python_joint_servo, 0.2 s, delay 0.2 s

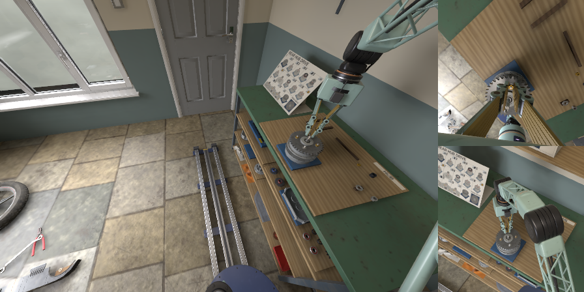R joints -32 38 90 2 62 7, 683 416 150, -17 -6 -98, 40 -92 -1, 13. Torso joints 42. Camera 25 272 646, 38 52 -77, 81 -59 0
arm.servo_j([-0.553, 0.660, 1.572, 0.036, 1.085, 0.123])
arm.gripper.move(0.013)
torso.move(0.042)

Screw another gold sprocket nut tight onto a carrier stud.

arm.servo_j([-0.553, 0.658, 1.575, 0.038, 1.080, 0.789])
arm.gripper.move(0.011)
